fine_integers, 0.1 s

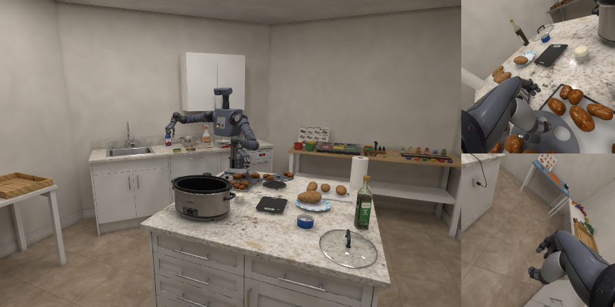R 520 -291 288, 0 -1 -100, 97 26 0, 22, tips 15 21 124, 15 73 126, 7 43 74, -10 40 66, -21 39 59. L 497 640 156, 14 9 -99, -3 -99 -10, 71, tips 15 -4 125, 24 -90 126, 6 -90 126, -10 -41 65, -22 -40 59. Base. Camera 1972 1981 715, -69 -69 -22, -71 71 0
52032,-29055,28816,19104,24901,-98,2168,1514,2139,12407,1495,7291,12580,660,4323,7430,-999,3987,6579,-2111,3930,5923,49719,64009,15592,-30356,531,-2178,7058,1500,-424,12474,2387,-8970,12570,616,-8995,12571,-988,-4070,6549,-2182,-3960,5922,0,0,0

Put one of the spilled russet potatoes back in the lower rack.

52030,-29069,28813,19108,24908,-97,2191,1506,2148,12408,1491,7271,12577,657,4332,7450,-1005,3979,6571,-2157,3923,5872,51159,66952,12696,-29796,-2094,-2800,8071,1500,276,12474,2387,-9670,12570,616,-9695,12571,-990,-4071,6561,-2082,-3860,5922,-5,2,5
